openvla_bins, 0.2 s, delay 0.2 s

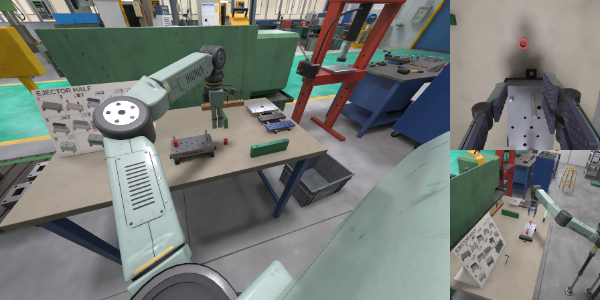R -41 -130 671, 0 74 67, 28 64 -71, 42. Base. Camera 504, 0 -74 -67

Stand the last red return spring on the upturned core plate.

135 146 147 128 126 127 89 128 128 128
